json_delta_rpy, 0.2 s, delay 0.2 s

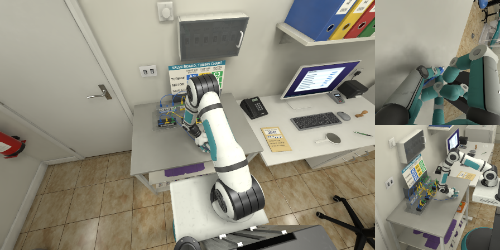R 407 -73 858, -45 -54 -71, -87 44 22, 14, tips 0 -4 144, 26 -8 108, 16 21 108, -5 14 146, 20 7 93. Base. Camera 15 173 1732, 58 -12 -81, -20 -98 0

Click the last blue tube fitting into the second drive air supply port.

{"arm": {"position": {"x": 7.2, "y": 5.2, "z": 29.2}, "rotation": {"roll": 2.4, "pitch": -5.2, "yaw": -2.9}, "grip": 0.00}}
